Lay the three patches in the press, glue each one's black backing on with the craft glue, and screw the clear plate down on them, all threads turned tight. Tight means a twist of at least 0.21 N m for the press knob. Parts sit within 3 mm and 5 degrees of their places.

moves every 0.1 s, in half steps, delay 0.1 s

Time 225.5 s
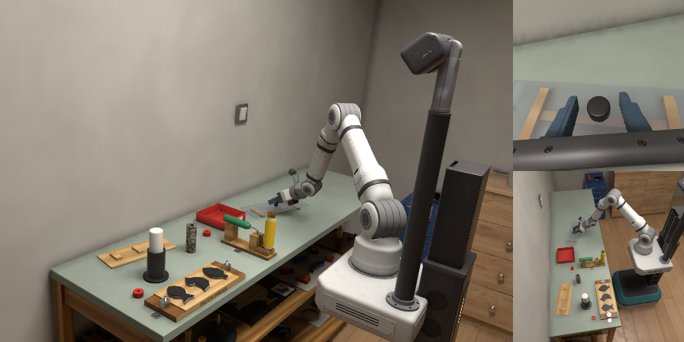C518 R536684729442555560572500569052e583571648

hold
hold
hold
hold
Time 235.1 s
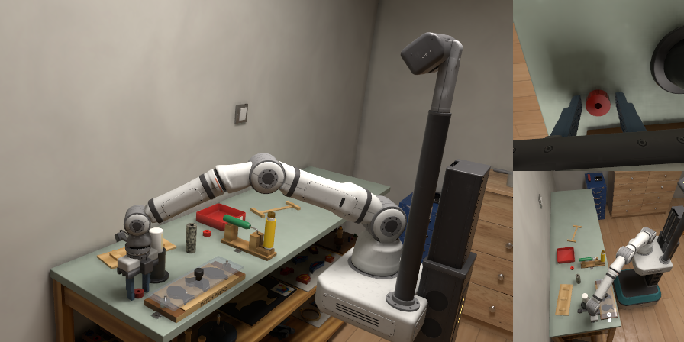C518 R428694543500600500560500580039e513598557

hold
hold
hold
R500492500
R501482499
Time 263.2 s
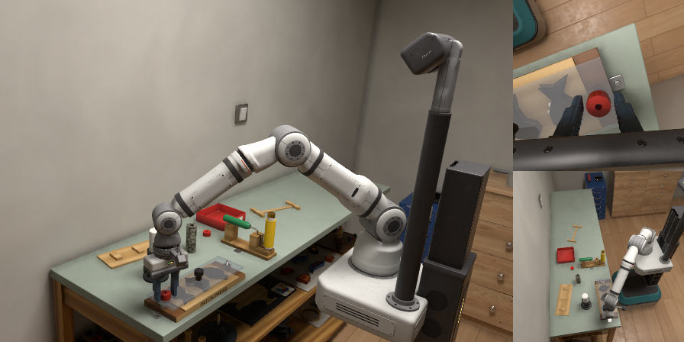C518 R451683527500600500429500429039e527575549

R500500500499372499500
R500500500500374500500
R500500500499374501500
R501498501499372501500
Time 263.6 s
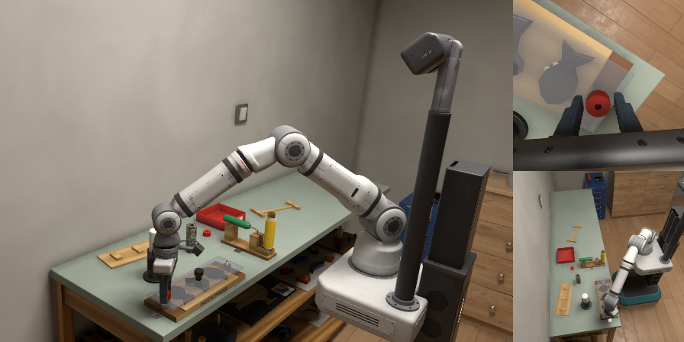C518 R450683527500600500509500400039e527576549

R501498501500378500483
R500500500500414500500
R499502499500454500500
R500500500500482500500
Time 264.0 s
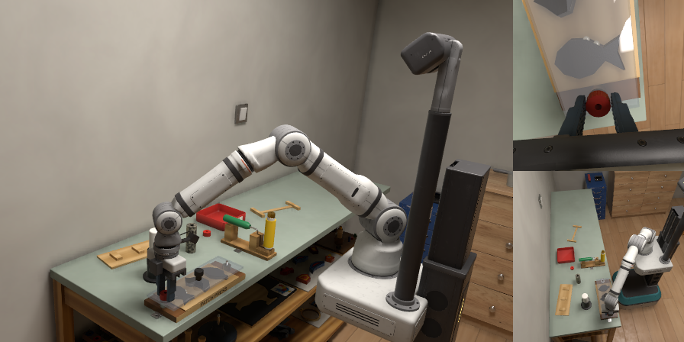C518 R450683527500600500577500436029e527575549

hold
hold
R500500500500550500500
R500500500500600500500
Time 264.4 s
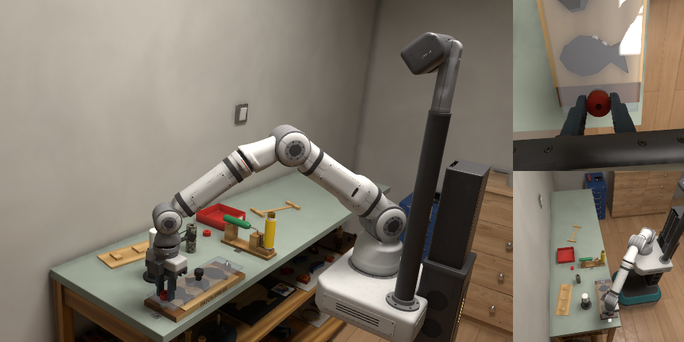C518 R450683527500600500582500443029e527575549

R500500500500628500500
R500500500500628500500
R500500500501628499500
R500500500501628499500
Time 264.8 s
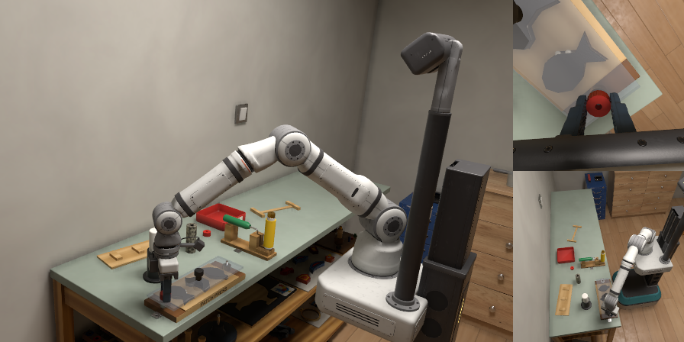C518 R451683527500600500520500402029e527575549

R500500500501628499500
R500500500503630500500
R500500500503630500500
R500500500503628500500
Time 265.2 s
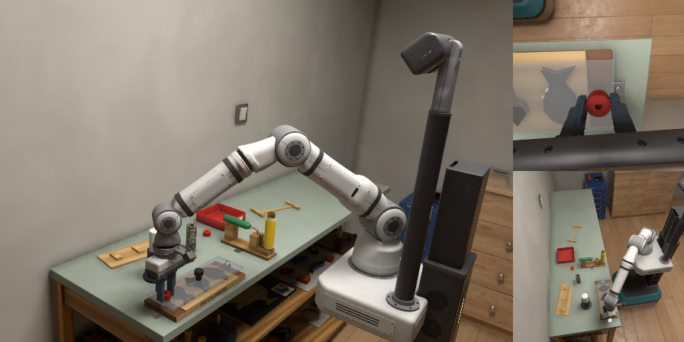C518 R451683527500600499436500423029e527575549

R501500501503628500500
R501500501501622499500
R501500501500582500504
R501500501501534499504
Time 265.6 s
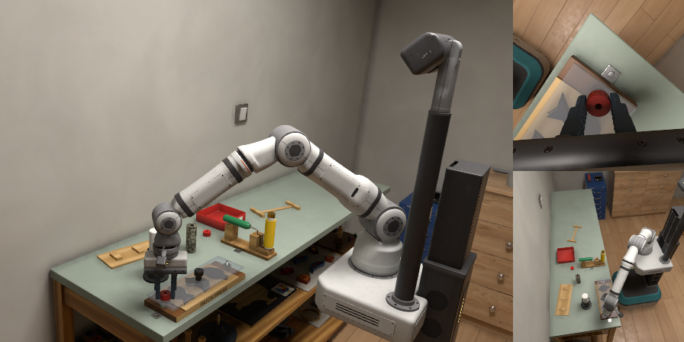C518 R450683527499600500400499499028e527575549

hold
hold
R501500501500502500500
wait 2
R500500500500502500515
hold
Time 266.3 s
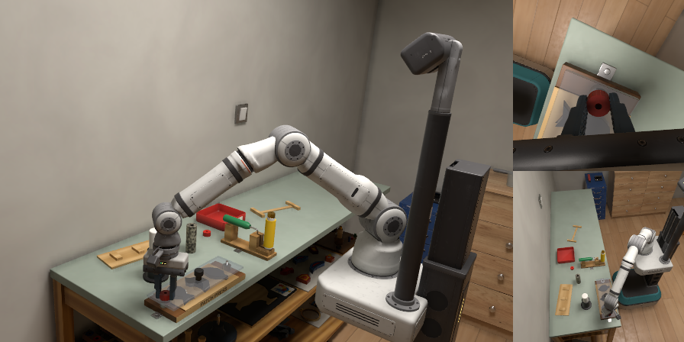C518 R450683527500600500401500513027e527575549

hold
hold
hold
hold
R500492500
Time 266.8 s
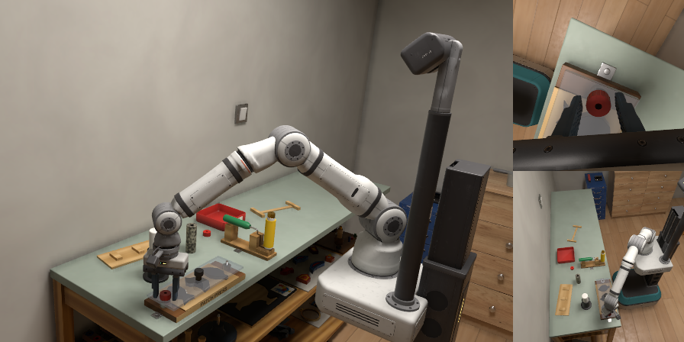C518 R450684527500600500401500514042e527575549

R501480501500500500512
R503464506500498500500
R504456516500492500500
R505452540500482500500
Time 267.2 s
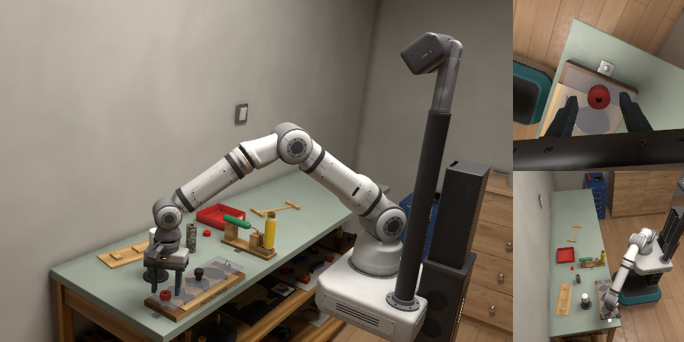C518 R451679527500600500401500513054e528573549

R509452567500470500500
R513462599499456499500
R517472620499444499500
R518480633500438500500
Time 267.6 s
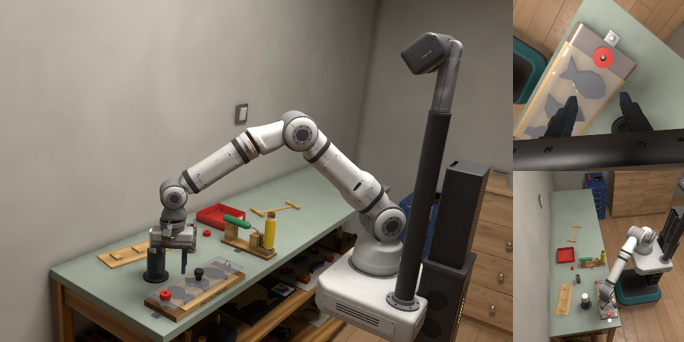C518 R453670542500600500401500489054e532566556

R518480639500434500500
R519480640500434500500
R519482640501434499500
R519482640501434499500
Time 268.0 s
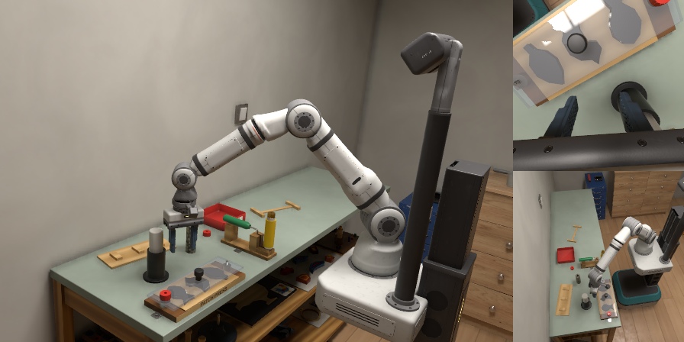C518 R457666570500600499415499447054e536560570

R519482640500434500500
R519482640500434500500
R519486640500434500500
R518490639500434500500
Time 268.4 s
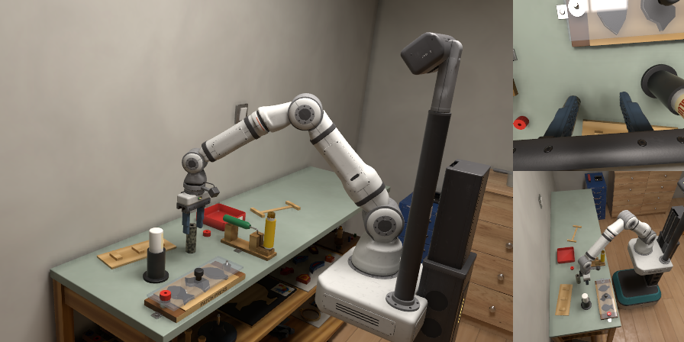C518 R461663598500600499447500415054e540557582

R518496639500434500500
R517508635501436501500
R517524626501440501500
R515550616501444501500
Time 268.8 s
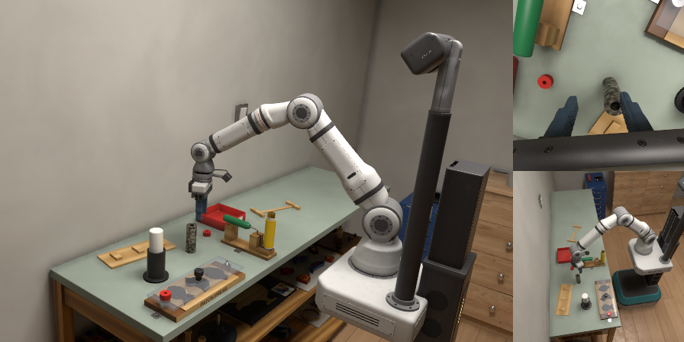C518 R465663626500600499489499401054e541559595

R514570603501450499500
R510582585501460499500
R506578567500468500500
R505562545501478501500
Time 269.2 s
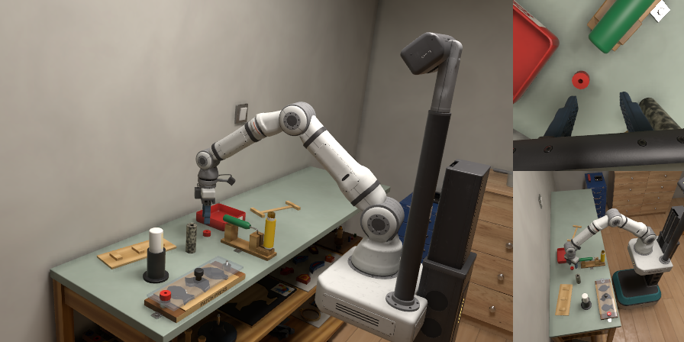C518 R468677645500600500521499402054e538567607

R504540530501486501500
R503518511
hold
R500498500
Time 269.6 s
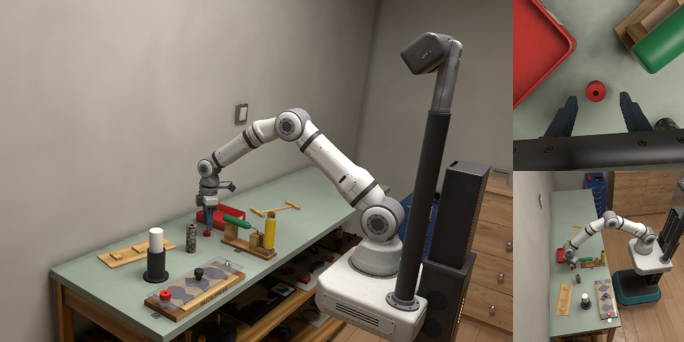C518 R469685651500600500529500404054e535573612

hold
hold
R500512503
R500524503
R500538506
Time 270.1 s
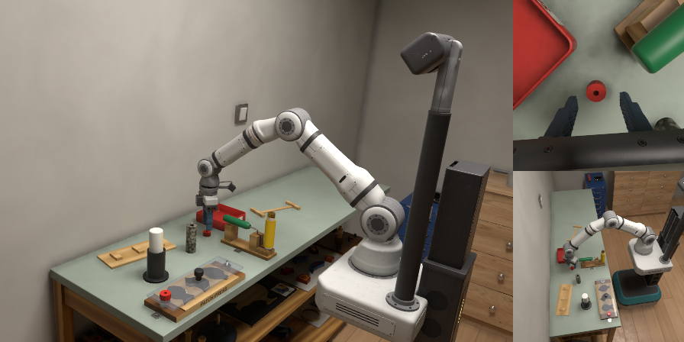C518 R468685651500600500529500404054e535573612

R499540504
R500530503
R499516501500500500471
R500506500
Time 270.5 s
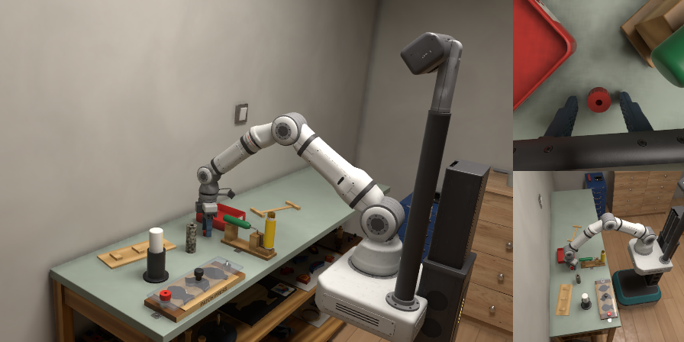C518 R468692652500600500529500404054e533577614

R500504500
hold
hold
hold
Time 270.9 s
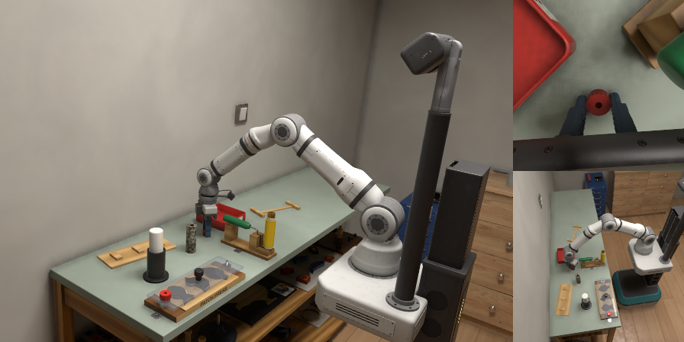C518 R468693652500600500529500404029e533578614

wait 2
R501490499500498500500
R501480496500496500500
R506464486500486500500
R512456469500470500500
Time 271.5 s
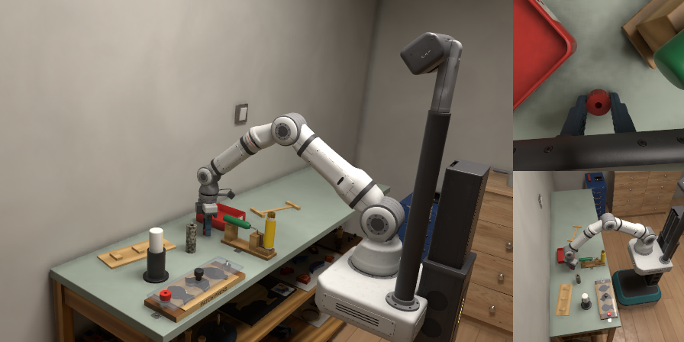C518 R468692652500600500530500405028e533577614

R521452447500446500500
R529456427500426500500
R537468411500410500500
R539478403500402500500
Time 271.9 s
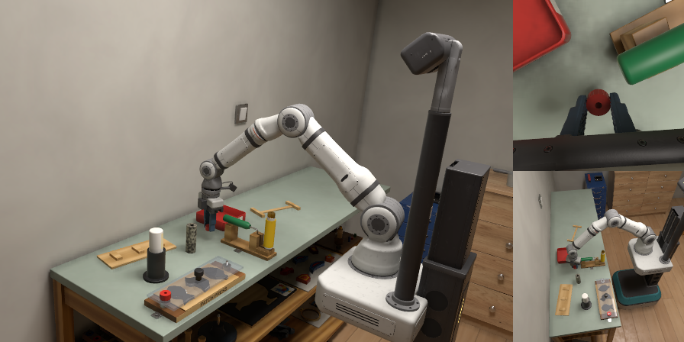C518 R472683642500600500560500420028e538567607

R540484397499396499500
R540486397499394499500
R541486399497394500500
R541486399497396500500
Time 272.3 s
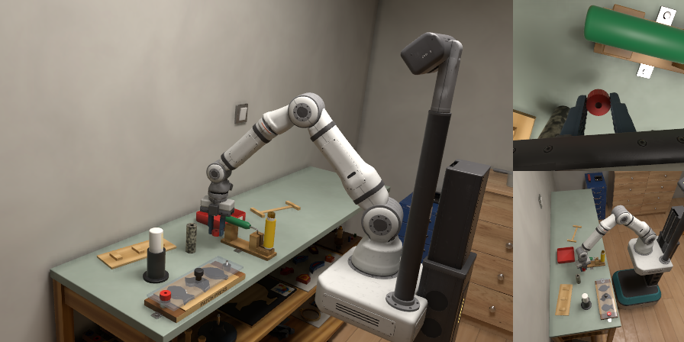C518 R479679622500600501598500478028e544557596

R540484397499396499500
R538486399500396500500
R539488400499394499500
R539494403497398500500
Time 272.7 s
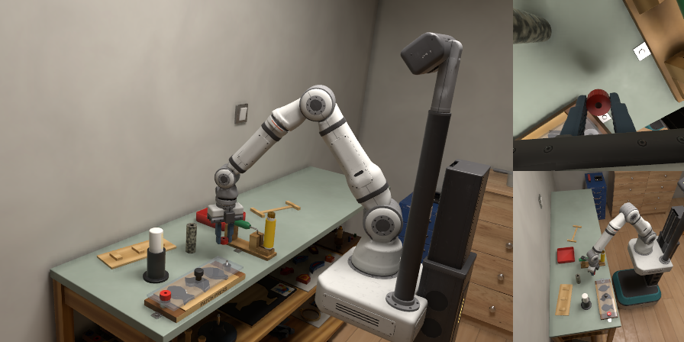C518 R487676601500600501588500548028e550550586

R535502413497410500500
R528510428497426500500
R519512451499448499500
R510514470500470500500
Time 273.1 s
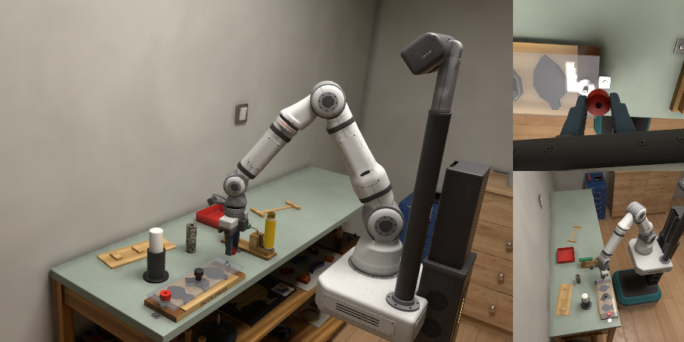C518 R494676584500600500542500591028e554546577

R504508487500486500500
hold
hold
R487504504
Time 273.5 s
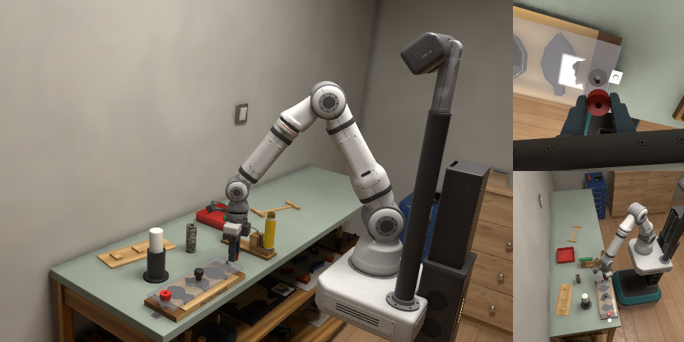C518 R495678580500600500528500596028e554547576

R474510508
R473512510
R482512507
R491512503
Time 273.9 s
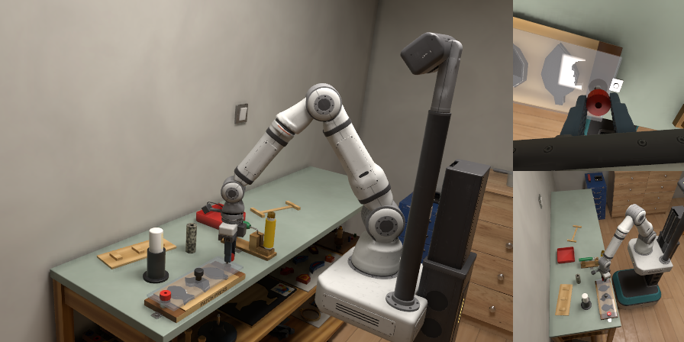C518 R491680581501600500528500596028e550549576

R496514501
R499510501
R500504500
hold
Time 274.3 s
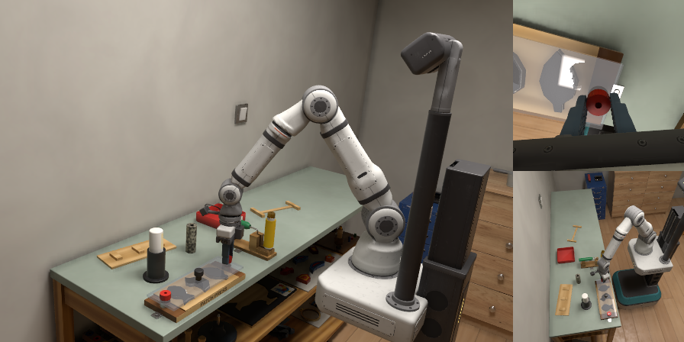C518 R490682581500600500528500596028e548550577

hold
R500504500500550500500
R500506500500600500500
R500506500501630501500
R500506500501632501500
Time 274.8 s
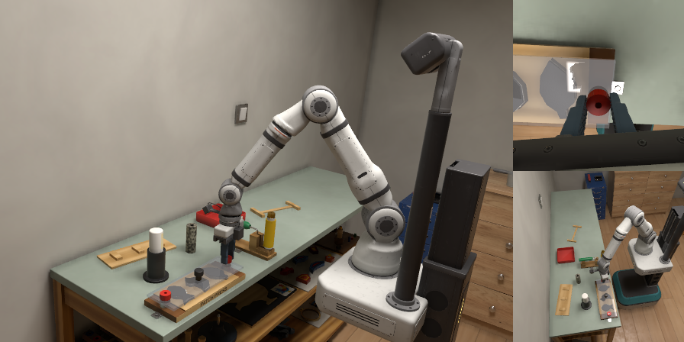C518 R490682581500600500557500582028e548550577

R501506501501632499500
R501506501501632499500
R501506501501632499500
R501504501500632500500
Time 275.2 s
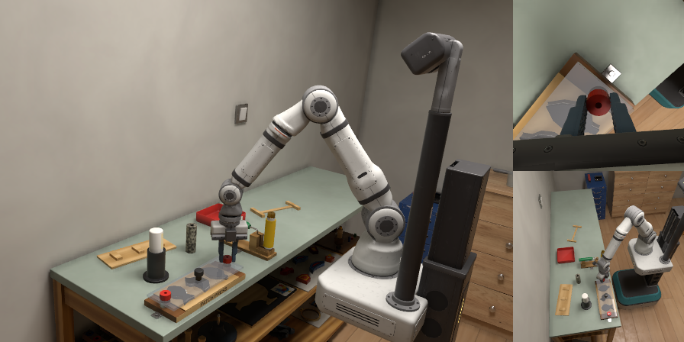C518 R490682581500600500600500507028e548550577

R501504501500632500500
R501504501501632499500
R501504501501630499500
R501504501501630499500
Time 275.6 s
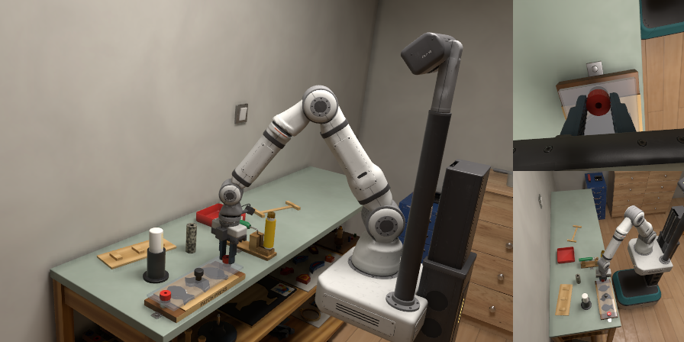C518 R490682581500600500567500426028e548550577

R503504500500632500500
R503504500500632500500
R503504500501632499500
R503504500501632499500
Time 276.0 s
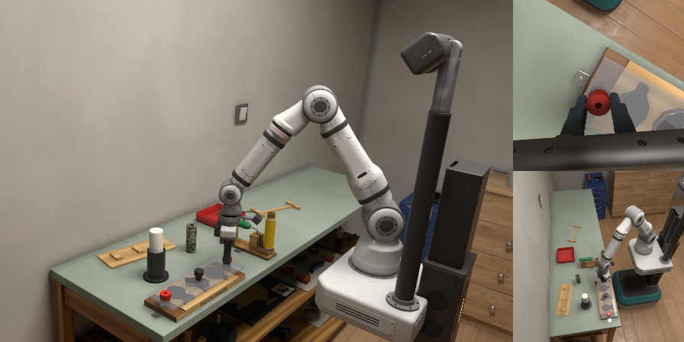C518 R490682582499600500484500401028e548550577

R503504500501632499500
R503504500500632500500
R501504499500632500500
R501504499500632500500
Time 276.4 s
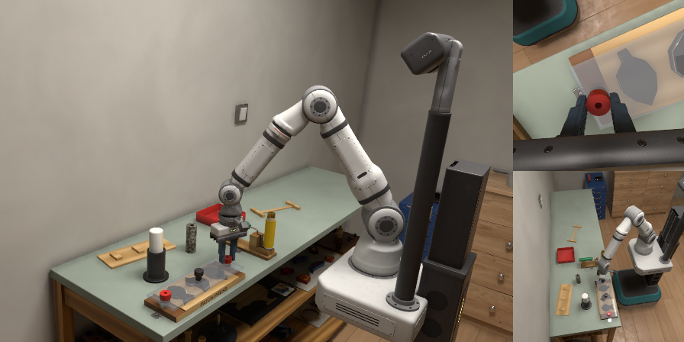C518 R490682582500600500413500451028e548550577

R501504499501632499500
R501504499501632499500
R501504499500632500500
R501504499500632500500
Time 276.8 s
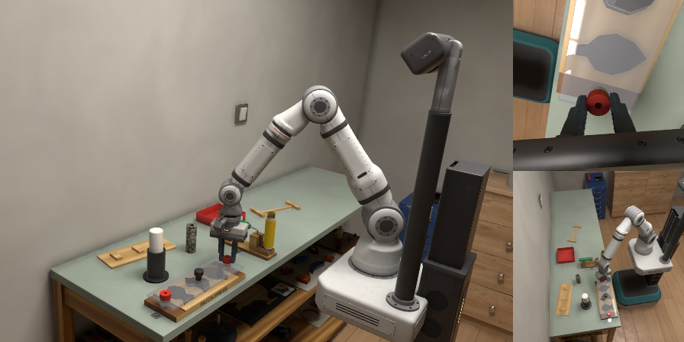C518 R490682582500600500407500538028e548550577

R501504499500632500500
R500504500501624499500
R500504500500582500500
hold
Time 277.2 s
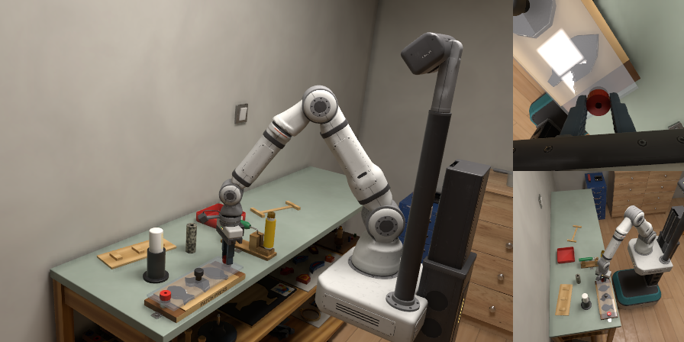C518 R490682582500600500470500596028e548550577

R500504500500508500500
hold
hold
hold
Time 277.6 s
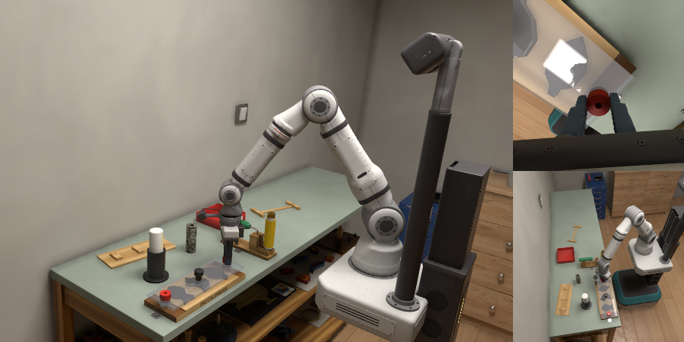C518 R490682582500600500486500599028e548550577

R500504500500500500511
hold
hold
hold
hold
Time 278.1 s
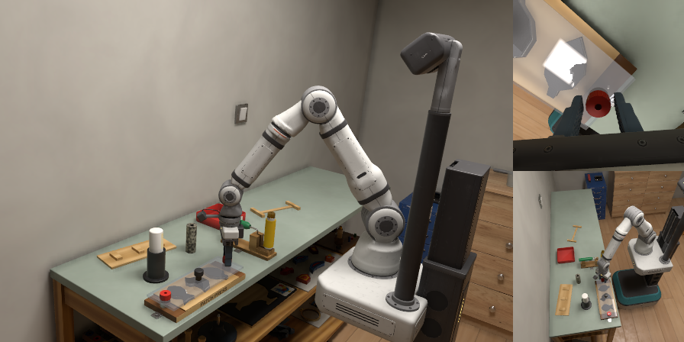C518 R490683582500600500486500599039e548550577

hold
R500500500500472500500
R500500500500426500500
R500500500500388500500
R500498500500374500500
